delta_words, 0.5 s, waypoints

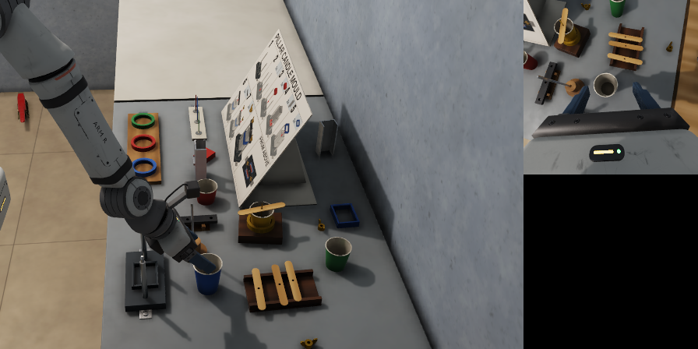R -68 894 878, 53 81 25, 45 -2 -89, 80. Base. Camera 1821, 4 62 78, 100 -6 0

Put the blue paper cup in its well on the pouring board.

R right 1 down 12 away 3 ccw 2 B500500500
